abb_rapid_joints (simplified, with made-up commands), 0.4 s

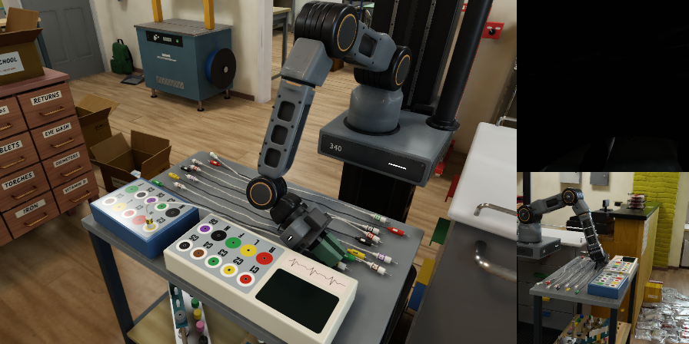R joints 7 60 97 73 67 25, 510 113 864, 0 89 -46, -100 1 0, 11. Torso joints 558. Base. Camera 1004 283 1372, -69 -50 -53, -59 81 1
MoveAbsJ [6.8,59.8,97.4,72.8,67.1,24.9], v10, fine, tool0;
g_MoveTo 10.9;
Set_torso [557.7];
Set_base [0.0,0.0,0.0];

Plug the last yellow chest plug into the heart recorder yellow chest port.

MoveAbsJ [4.4,47.2,100.2,61.8,64.3,36.4], v200, fine, tool0;
g_MoveTo 8.2;
